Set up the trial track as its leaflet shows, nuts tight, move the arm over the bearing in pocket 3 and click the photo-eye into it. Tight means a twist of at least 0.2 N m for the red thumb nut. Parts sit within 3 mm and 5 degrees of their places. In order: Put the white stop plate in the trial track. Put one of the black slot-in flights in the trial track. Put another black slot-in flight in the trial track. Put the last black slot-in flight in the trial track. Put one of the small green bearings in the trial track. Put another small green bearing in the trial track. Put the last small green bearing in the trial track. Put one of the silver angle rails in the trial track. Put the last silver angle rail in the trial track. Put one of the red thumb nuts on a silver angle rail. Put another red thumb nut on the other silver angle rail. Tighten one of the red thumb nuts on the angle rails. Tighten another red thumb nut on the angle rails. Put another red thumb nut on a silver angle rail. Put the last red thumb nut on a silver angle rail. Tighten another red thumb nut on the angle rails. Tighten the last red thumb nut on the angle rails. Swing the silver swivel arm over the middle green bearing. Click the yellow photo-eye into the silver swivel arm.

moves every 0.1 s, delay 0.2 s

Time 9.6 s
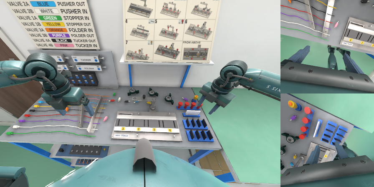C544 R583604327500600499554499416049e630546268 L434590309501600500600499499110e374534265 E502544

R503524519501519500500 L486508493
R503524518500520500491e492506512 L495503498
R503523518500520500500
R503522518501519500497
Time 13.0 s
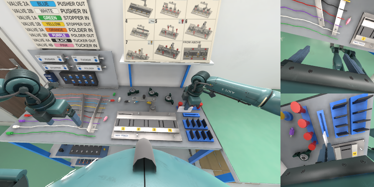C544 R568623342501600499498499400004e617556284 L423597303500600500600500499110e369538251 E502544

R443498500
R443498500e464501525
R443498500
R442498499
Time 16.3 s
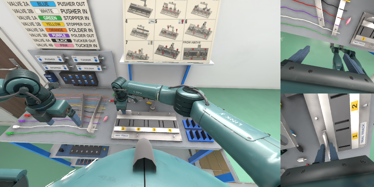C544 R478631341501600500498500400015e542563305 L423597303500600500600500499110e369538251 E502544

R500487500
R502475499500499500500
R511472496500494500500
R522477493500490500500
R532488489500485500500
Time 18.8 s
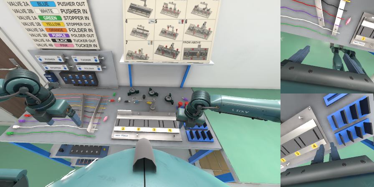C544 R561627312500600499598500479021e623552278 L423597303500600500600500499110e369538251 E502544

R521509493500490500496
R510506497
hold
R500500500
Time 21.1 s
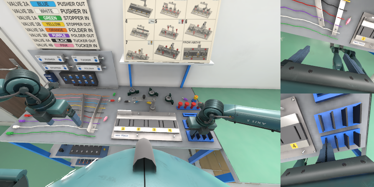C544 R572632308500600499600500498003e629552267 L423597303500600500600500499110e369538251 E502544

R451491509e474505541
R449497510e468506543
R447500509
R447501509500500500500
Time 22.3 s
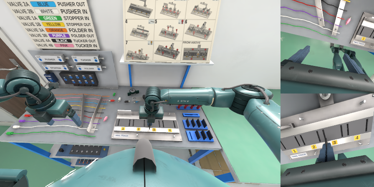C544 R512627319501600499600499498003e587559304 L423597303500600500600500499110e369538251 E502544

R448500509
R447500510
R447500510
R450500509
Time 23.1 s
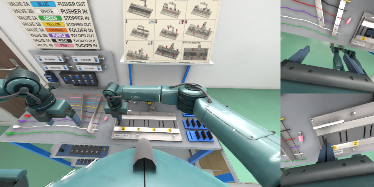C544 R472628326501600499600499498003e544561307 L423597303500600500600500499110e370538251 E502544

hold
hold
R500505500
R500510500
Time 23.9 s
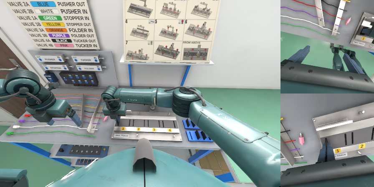C544 R470633326501600500600499498003e540563305 L423597303500600500600500499110e369538251 E502544

hold
R500500500500500500514
R500500500500500500510
hold
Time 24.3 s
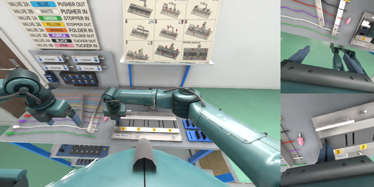C544 R470634326501600500600499498004e540564305 L423597303500600500600500499110e369538251 E502544

hold
R500498500
R500488500
R503478500
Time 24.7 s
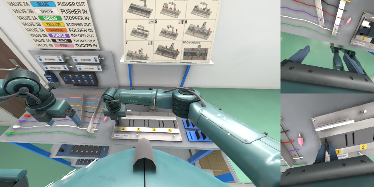C544 R470634326501600500600499498013e540564305 L423597303500600500600500499110e369538251 E502544

R519481500
R538490500500500500504
R550497500
R553499499
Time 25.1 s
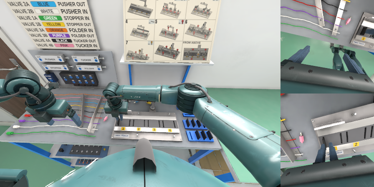C544 R475627326501600500600499498013e544561307 L423597303500600500600500499110e370538251 E502544

R554501499
R554501499
R553501499
R554501500
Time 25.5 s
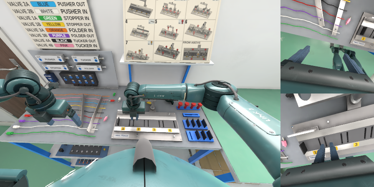C544 R497627326500600500600500498017e566559308 L423597303500600500600500499110e369538251 E502544

R554502499
R554501499
R553501499
R553501500
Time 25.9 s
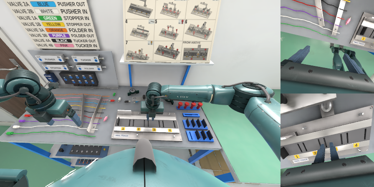C544 R520627326500600500600500498017e587558304 L423597303500600500600500499110e369538251 E502544

R554501500
R553501500500500499504
R553501500
R553501499
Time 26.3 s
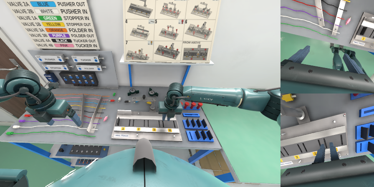C544 R542628326500600500600500498018e605555295 L423597303500600500600500499110e369538251 E502544

R553501499499500500500
R550501499
R540504500
R527507500500500500503
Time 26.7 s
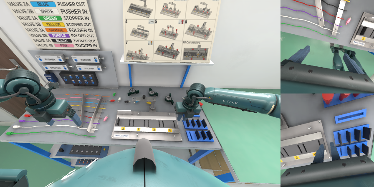C544 R564628326500600499600500498021e619553283 L423597303500600500600500499110e369538251 E502544

R512506500
R504503500500500500496
hold
hold
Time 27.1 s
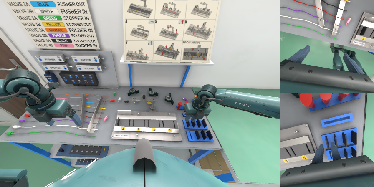C544 R573630326500600499600500498024e624552276 L423597303500600500600500499110e369538251 E502544

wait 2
R500506500
R499512500
R499515500
R500513500
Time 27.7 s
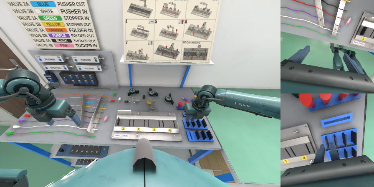C544 R573631326500600499600500498018e624552276 L423597303500600500600500499110e369538251 E502544

R500508500
hold
R500500500
R500500500500500499482
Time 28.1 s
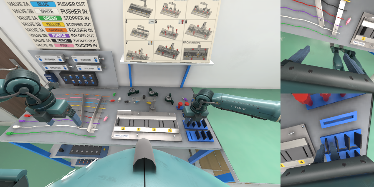C544 R573636325500600499600500498018e623554277 L423597303500600500600500499110e369538251 E502544

hold
hold
hold
R500497500
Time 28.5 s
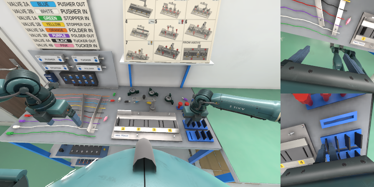C544 R573636326501600499600499498008e623554277 L423597303500600500600500499110e369538251 E502544

R499486500
R494476500
R477477500
R458485500
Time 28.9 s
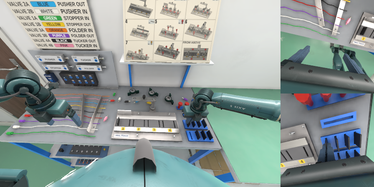C544 R573634326501600499600499498003e623553277 L423597303500600500600500499110e369538251 E502544

R447493501500500500500
R444498500
R444500499
R444500500e463505531
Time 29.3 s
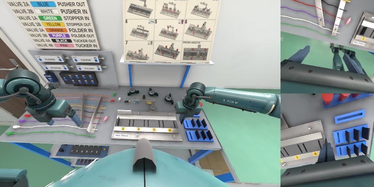C544 R558627326501600499600499498003e618553284 L423597303500600500600500499110e369538251 E502544

R444500501
R444500501
R444500500
R444500500
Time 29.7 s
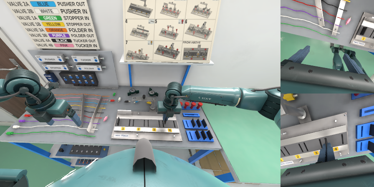C544 R535627326501600499600499498003e602556297 L423597303500600500600500499110e369538251 E502544

R444500500
R444500500
R444500500
R446501500
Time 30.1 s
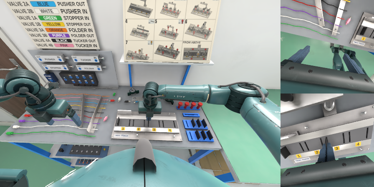C544 R511627326501600499600499498003e582559306 L423597303500600500600500499110e369538251 E502544

R458504500
R472508500
R488507501
hold
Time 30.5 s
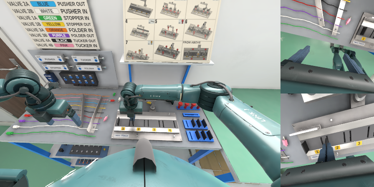C544 R490628325501600499600499498003e561561308 L423597303500600500600500499110e370538251 E502544

hold
R500500500
R500501500
R500505500
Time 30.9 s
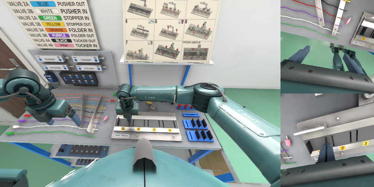C544 R487629326501600500600499498003e558561308 L423597303500600500600500499110e369538251 E502544

R500509500
R499511500
R499510500
R500507500
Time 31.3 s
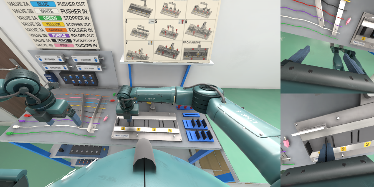C544 R486632326501600500600499498003e558562308 L423597303500600500600500499110e369538251 E502544

hold
hold
R500500500500500500515
R500500500500500500510
hold
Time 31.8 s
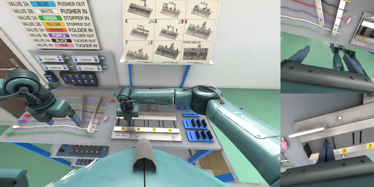C544 R486634326501600500600499498003e557564307 L423597303500600500600500499110e369538251 E502544

hold
R500498500
R500487500
R503477499
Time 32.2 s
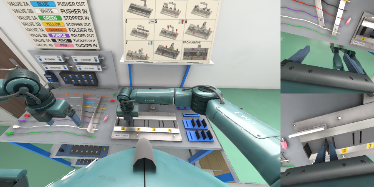C544 R486634326501600500600499498013e557564307 L423597303500600500600500499110e369538251 E502544

R521480496
R540491492500500500504
R551498491
R555500490
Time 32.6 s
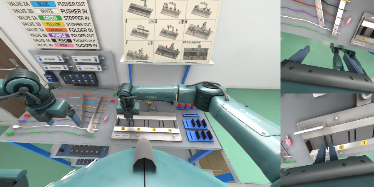C544 R490627325501600500600499498013e562560308 L423597303500600500600500499110e370538251 E502544

R554501489
R554501489
R555501490
R555501490
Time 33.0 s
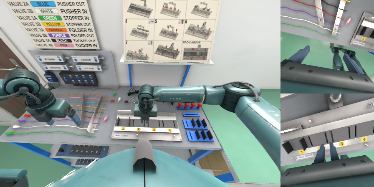C544 R511627321501600500600499498017e584559305 L423597303500600500600500499110e369538251 E502544

R555502489
R554502489
R554501489
R554501490499500500504
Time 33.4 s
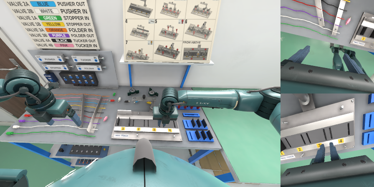C544 R534627317500600500600500498017e604556295 L423597303500600500600500499110e369538250 E502544

R554501489
R554501489
R553501490
R551502490
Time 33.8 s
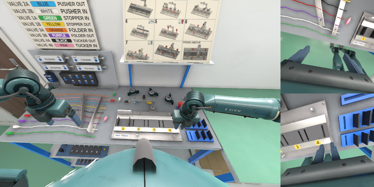C544 R557627312500600499600500498021e621553280 L423597303500600500600500499110e369538251 E502544

R540505492
R527507495500500499503
R514505498
R505502500500500500495
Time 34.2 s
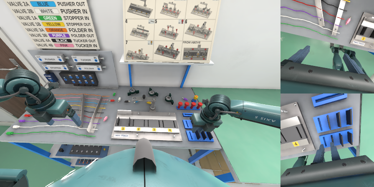C544 R577628308500600499600500498021e631549263 L423597303500600500600500499110e369538251 E502544

hold
R500500500
hold
hold
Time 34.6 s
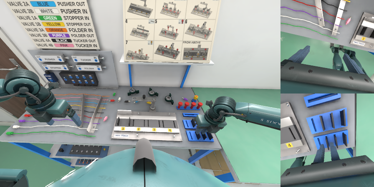C544 R581630308500600499600500498019e633549260 L423597303500600500600500499110e369538251 E502544

R500506500
R500512500
R500515500
R500513500
R500508500
hold
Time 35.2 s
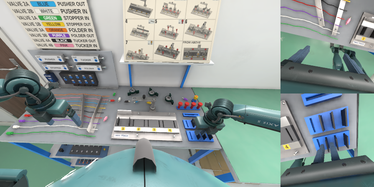C544 R581634308500600499600500498019e632550261 L423597303500600500600500499110e369538251 E502544

hold
R500500500500500500481
hold
hold
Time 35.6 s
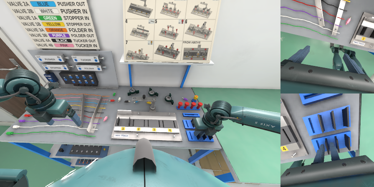C544 R581636308500600499600500498019e632551262 L423597303500600500600500499110e369538251 E502544

hold
R500498500
R499488500
R495477501
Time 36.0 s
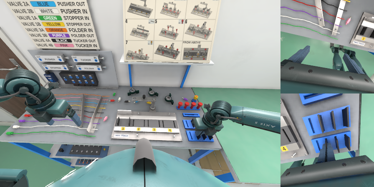C544 R581636308500600499600500498003e632551262 L423597303500600500600500499110e369538251 E502544

R480476504
R464484507e488499528
R454492510500500499500
R450497511
